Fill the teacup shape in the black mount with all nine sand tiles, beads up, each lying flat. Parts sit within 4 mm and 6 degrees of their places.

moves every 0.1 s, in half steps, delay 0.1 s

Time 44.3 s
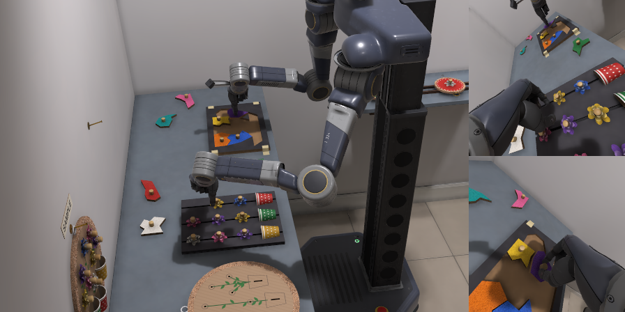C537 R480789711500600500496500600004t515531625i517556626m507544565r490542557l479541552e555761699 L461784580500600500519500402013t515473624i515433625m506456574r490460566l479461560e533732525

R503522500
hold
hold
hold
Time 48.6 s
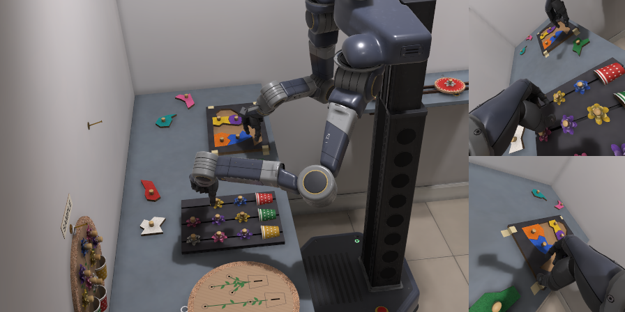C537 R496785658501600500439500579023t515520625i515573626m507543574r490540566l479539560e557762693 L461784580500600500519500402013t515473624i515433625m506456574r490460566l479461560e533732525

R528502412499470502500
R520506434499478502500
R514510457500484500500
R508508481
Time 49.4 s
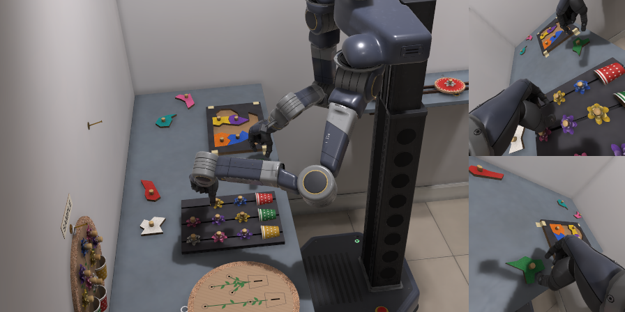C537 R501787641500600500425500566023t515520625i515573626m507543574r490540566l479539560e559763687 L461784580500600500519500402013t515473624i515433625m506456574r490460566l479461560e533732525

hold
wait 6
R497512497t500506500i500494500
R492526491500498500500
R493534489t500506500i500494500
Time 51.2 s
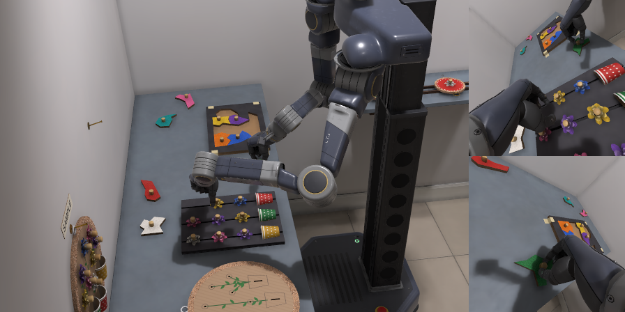C537 R499797639500600500424500565004t515532625i516558626m507543574r490540566l479539560e559763687 L461784580500600500519500402013t515473624i515433625m506456574r490460566l479461560e533732525

Rt500509498i501492498l501500497
Rm500500497r500500497
Rt501508498i501492498m500500497r500500497l501501497
Rm500500497
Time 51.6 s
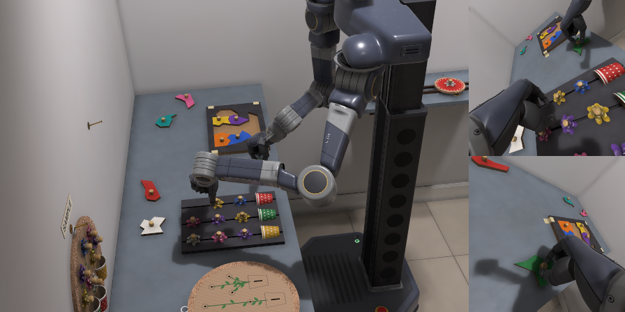C537 R499798639500600500424500565003t515533625i516558626m507543571r490540563l479539557e559763687 L461784580500600500519500402013t515473624i515433625m506456574r490460566l479461560e533732525

Rm500500497r500500497l500500498
R502496501m500500497r500501498l500501498
R502472501
R497448503500496500500m500501498r499501499l500501499
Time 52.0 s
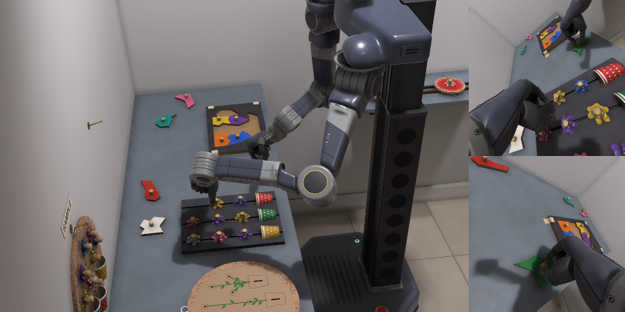C537 R499797639500600500424500565003t515533625i516558626m507543566r491541559l479540553e560763686 L461784580500600500519500402013t515473624i515433625m506456574r490460566l479461560e533732525

R474444513500476500500
R450452526500456500500r499501499
R435472535500444500500e484496551
R428490537499440502500
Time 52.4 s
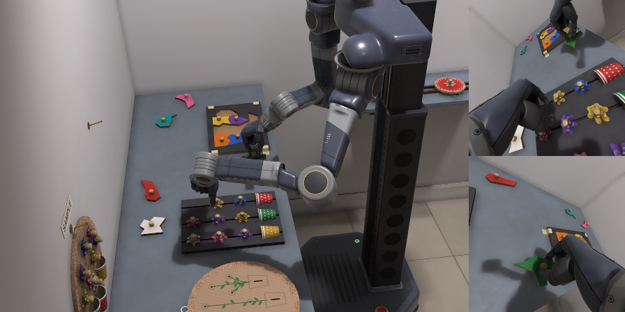C537 R491786642501600500411501547003t515533625i516558626m507544565r490542558l479541553e558762690 L461784580500600500519500402013t515473624i515433625m506456574r490460566l479461560e533732525

R428500537499438502500
R430500536500436500500e491490542
R437500536500436500500e492490538
R447500537499438502500e480484556
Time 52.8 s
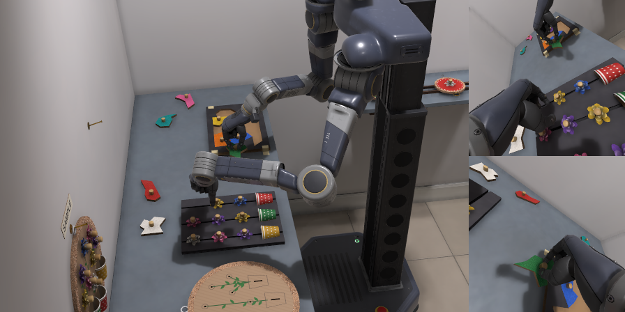C537 R475785651502600501400502501003t515533625i516558626m507545565r490542558l478541553e556760701 L461784580500600500519500402013t515473624i515433625m506456574r490460566l479461560e533732525

R463498542497438503500e473472581
R479498548499436502500e476460596
R498500550499436502500
R511500553497438500500
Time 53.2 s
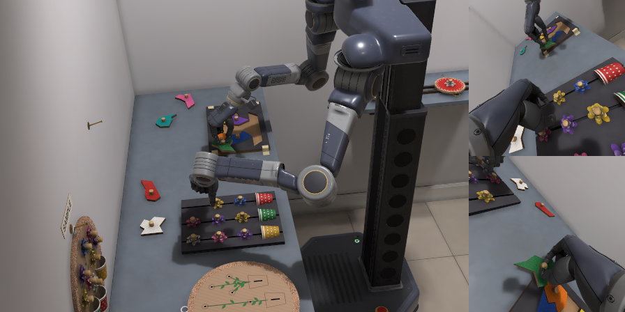C537 R468785660500600501411501455003t515533625i516558626m507545565r490542558l478541553e551752720 L461784580500600500519500402013t515473624i515433625m506456574r490460566l479461560e533732525

R520500555498438499500
R523500555500438500500
R522500552500438500500
R522500552498436499500
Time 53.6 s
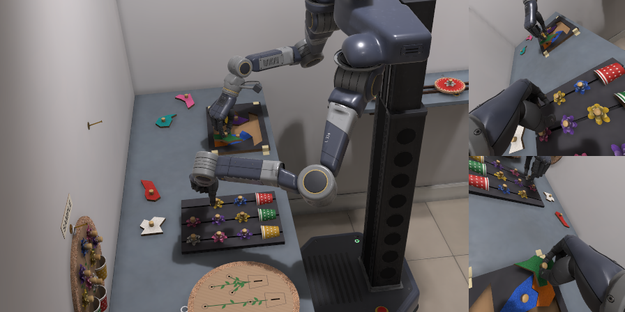C537 R472785672500600501441501419003t515533625i516558626m507545565r490542558l478541553e550739736 L461784580500600500519500402013t515473624i515433625m506456574r490460566l479461560e533732525

R521498550498436499500
R521498550500436500500
R522498552500436500500
R524500550500436500500
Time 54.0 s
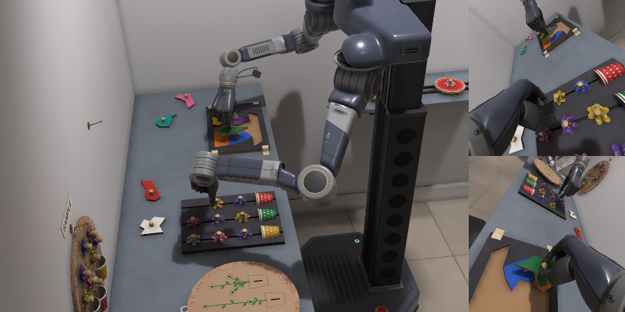C537 R475785682500600501479501402003t515533625i516558626m507545565r490542558l478541553e547734740 L461784580500600500519500402013t515473624i515433625m506456574r490460566l479461560e533732525

R522500552500438500500
R521502550500438500500
R519510546500442500500
R517520540500452500500
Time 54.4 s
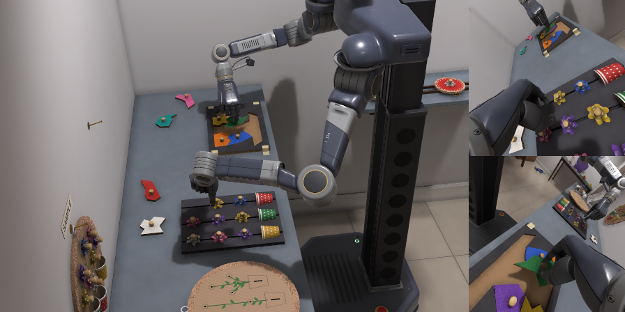C537 R480786695500600500532500405003t515533625i516558626m507545565r490542558l478541553e539727743 L461784580500600500519500402013t515473624i515433625m506456574r490460566l479461560e533732525

R512530523501472498500e478492498
R506534508501490498500t502508498r500501499l500500499
R502524501
R501508498
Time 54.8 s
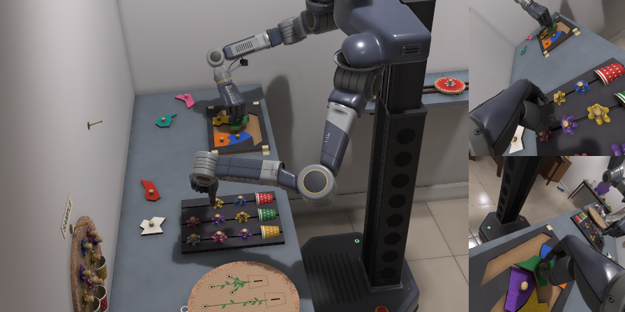C537 R482792699501600500548500412004t515533625i516558626m507545565r490542557l478541552e537727742 L461784580500600500519500402013t515473624i515433625m506456574r490460566l479461560e533732525

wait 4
R501498498
hold
hold
R501498498
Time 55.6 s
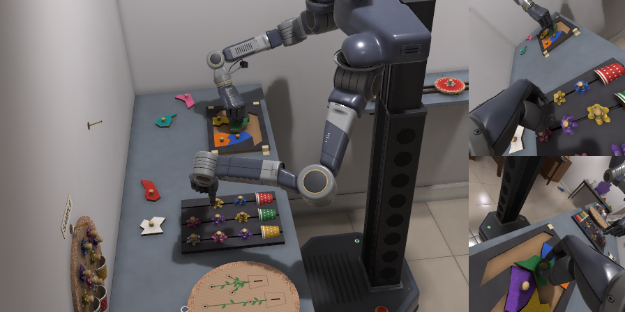C537 R482793699500600500548500412004t516533625i516558626m507545565r490543557l478541552e537727742 L461784580500600500519500402013t515473624i515433625m506456574r490460566l479461560e533732525

hold
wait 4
R504502498499494502500
R504506498497492503500
R504508498497494503500
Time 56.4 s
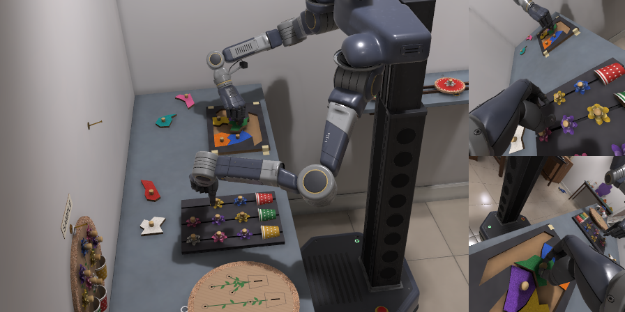C537 R482793698499600499551500414004t516533625i516558626m507545565r490543557l478541552e537728742 L461784580500600500519500402013t515473624i515433625m506456574r490460566l479461560e533732525

R503510500
R501510498
R501510498
R503506500500498500500
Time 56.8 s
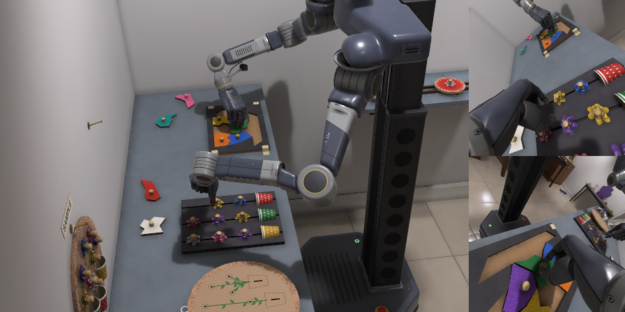C537 R482796698499600499552499414004t516533625i516558626m507545565r490543557l478541552e537729741 L461784580500600500519500402013t515473624i515433625m506456574r490460566l479461560e533732525

R504504501500496500500
R503504500
hold
hold
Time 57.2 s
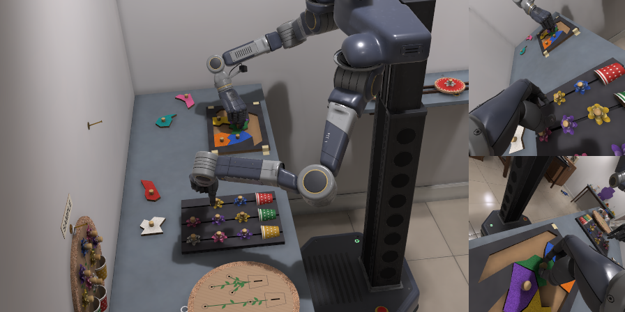C537 R482796698499600499553499415004t516533625i516558626m507545565r490543557l478541552e536729741 L461784580500600500519500402013t515473624i515433625m506456574r490460566l479461560e533732525

Rt500506498i501494498
R503498500t500502499i500498499
Rt500499500i500501500
Rt500498500i500502500
Rt500497500i499503500
Rt500496500i499504500
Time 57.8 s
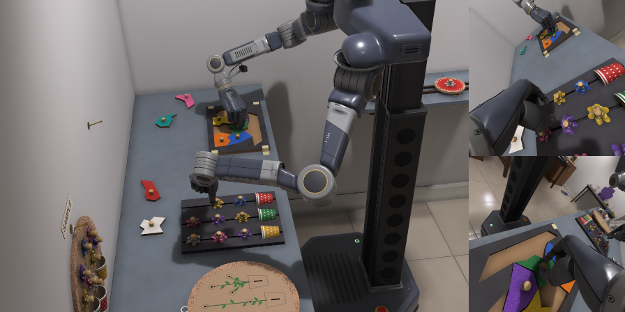C537 R482796698499600499553499415007t515530625i516559626m507545565r490543557l478541552e536729741 L461784580500600500519500402013t515473624i515433625m506456574r490460566l479461560e533732525

Rt500496500i499507500m500499503r500500503l501498502
Rt500498500m500499505r500500504l501498505
Rm499500504r500498506
R501492498t500498500i500503500m499501504r500499503
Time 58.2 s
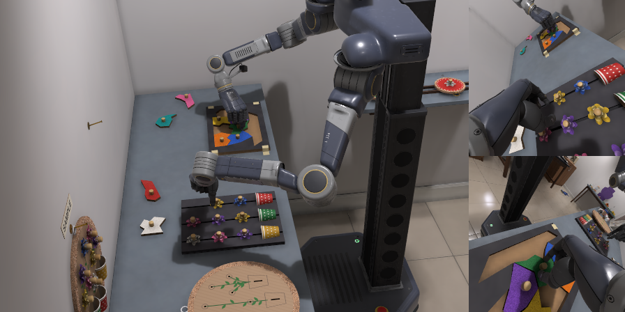C537 R482796698499600498553499415013t515527625i515566626m507543569r490542561l479539555e536729741 L461784580500600500519500402013t515473624i515433625m506456574r490460566l479461560e533732525

R501472498501500498500t500494500i500506500m500501503r500500502l500500502
R495452503504506498500m500500502r500500502e490478512
R471448510504524498500m500500502l500500502e488476511
R448458517501542498500e488484506
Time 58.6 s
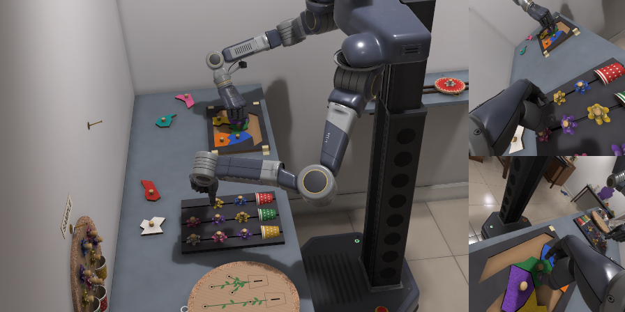C537 R481789699500600500550500413021t515522625i515572626m506544572r490541564l478539558e535725743 L461784580500600500519500402013t515473624i515433625m506456574r490460566l479461560e533732525

R433476522500552500500r500499501
R427492523500558500500m500499501l501500501
R427498523499558502500r500499501
R427500523500558503500e487500494
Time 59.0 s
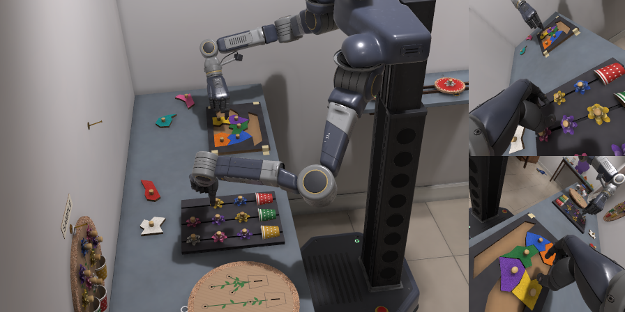C537 R466785703501600500511500401022t515521624i515573626m506544574r490540565l479539559e533725742 L461784580500600500519500402013t515473624i515433625m506456574r490460566l479461560e533732525

R429500524502558501500
R429498524502558501500
R427498523502558501500
R427500523502558501500
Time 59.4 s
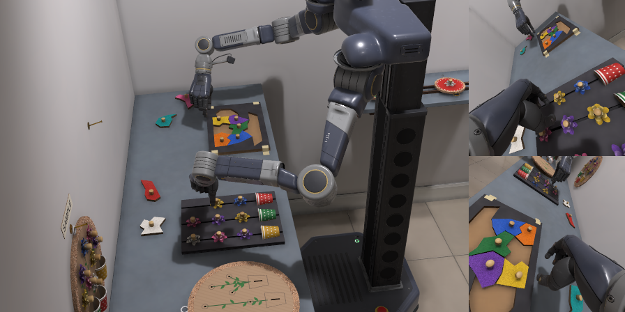C537 R449785709501600500468501405022t515521624i515572626m506543574r490540566l479539560e529725740 L461784580500600500519500402013t515473624i515433625m506456574r490460566l479461560e533732525

R427500523500558503500e477494494
R427498523500558503500e474490494
R429498524502558501500e472490490
R428498522502558501500e466488488
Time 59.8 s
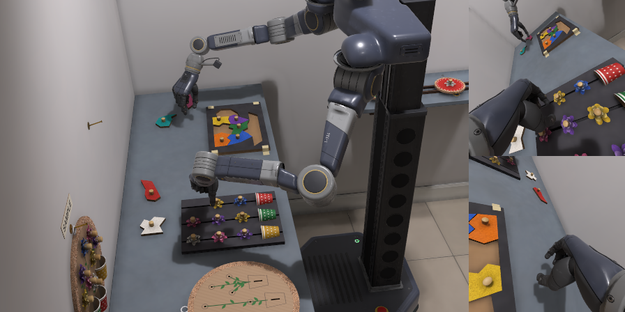C537 R433785714501600500430500428022t515521624i515572626m506543574r490540566l479539560e524724739 L461784580500600500519500402013t515473624i515433625m506456574r490460566l479461560e533732525

R427498523502558501500e461486484
R430500523502556501500e457484480
R437500521502550501500e456482477
R446502515502542501500e461484476
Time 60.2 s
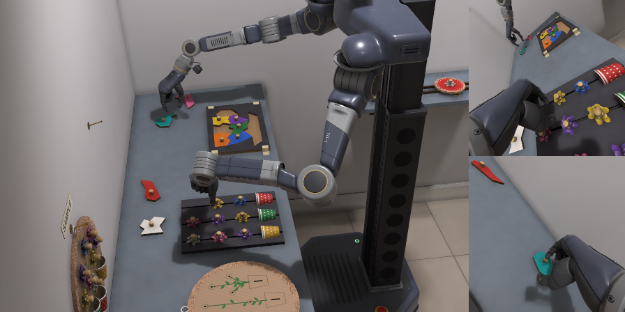C537 R417785719501600499407501464022t515521624i515572626m506543574r490540566l479539560e515720735 L461784580500600500519500402013t515473624i515433625m506456574r490460566l479461560e533732525

R463508511502532501500e469492478
R477510507503520503500e478496482
hold
R500500500502502501500
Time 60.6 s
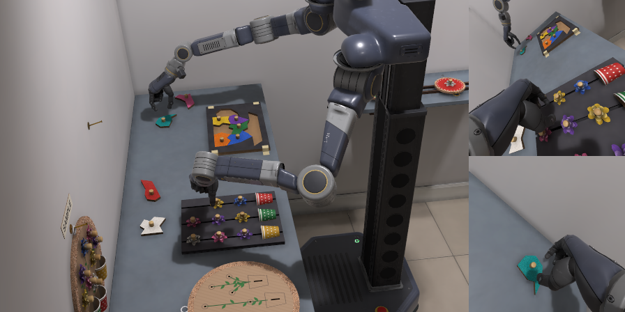C537 R409787722500600500401500484022t515521624i515572626m506543574r490540566l479539560e511719732 L461784580500600500519500402013t515473624i515433625m506456574r490460566l479461560e533732525

hold
hold
hold
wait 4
R504512493t500506500i500493500
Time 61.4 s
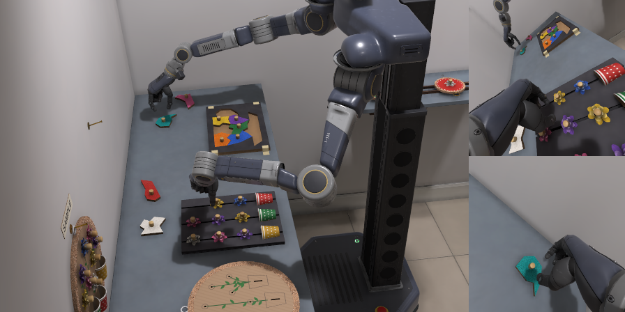C537 R409787722500600500401500484022t515521624i515572626m506543574r490540566l479539560e511719732 L461784580500600500519500402013t515473624i515433625m506456574r490460566l479461560e533732525

R504526485
R504534483t500505500i500493500
R503534487t500505500i501493500
R502530491t500504500i501493500
